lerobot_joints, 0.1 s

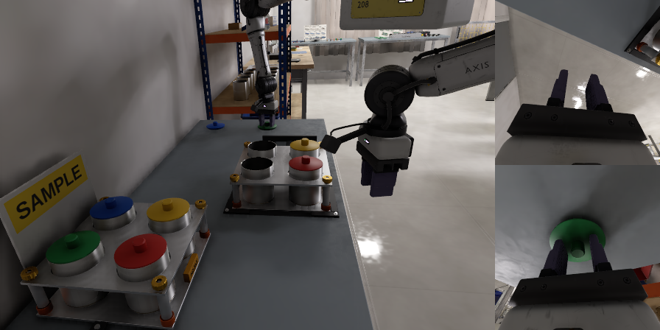R joints 8 86 -98 101 1 -15 61, 44 -554 23, 0 0 -100, 49 -87 0, 39. L joints 69 50 -100 105 69 -69 26, 460 252 178, 0 0 -100, -56 -83 0, 32. Torso joints 537. Base. Camera 951 528 471, -53 -74 -42, -79 60 -5
{"right_j1.pos": 7.9, "right_j2.pos": 86.1, "right_j3.pos": -97.7, "right_j4.pos": 100.9, "right_j5.pos": 0.7, "right_j6.pos": -15.0, "right_j7.pos": 60.8, "right_grip.pos": 41, "left_j1.pos": 69.1, "left_j2.pos": 49.7, "left_j3.pos": -99.8, "left_j4.pos": 105.3, "left_j5.pos": 69.0, "left_j6.pos": -69.4, "left_j7.pos": 26.4, "left_grip.pos": 34, "t1.pos": 537.3, "forward.pos": 0.0, "left.pos": 0.0, "turn_left.pos": 0.0}

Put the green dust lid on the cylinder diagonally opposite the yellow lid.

{"right_j1.pos": 7.9, "right_j2.pos": 86.1, "right_j3.pos": -97.7, "right_j4.pos": 100.9, "right_j5.pos": 0.7, "right_j6.pos": -15.0, "right_j7.pos": 60.8, "right_grip.pos": 14, "left_j1.pos": 69.1, "left_j2.pos": 49.7, "left_j3.pos": -99.8, "left_j4.pos": 105.3, "left_j5.pos": 69.0, "left_j6.pos": -69.4, "left_j7.pos": 26.4, "left_grip.pos": 34, "t1.pos": 537.3, "forward.pos": 0.0, "left.pos": 0.0, "turn_left.pos": 0.0}
